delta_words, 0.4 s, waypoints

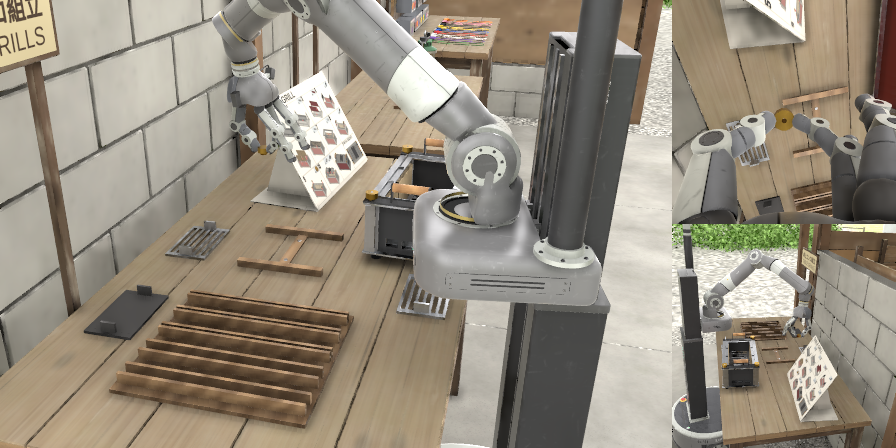R -167 511 1567, 15 98 13, 88 -7 -48, 19, tips 0 -22 174, 30 94 176, 0 20 177, -30 94 177. Base. Camera 724, 0 41 91, 100 -1 0

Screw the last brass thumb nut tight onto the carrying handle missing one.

R right 0 tipaway 0 close 15t500526488i500499500m500460479r500500500 B492500497
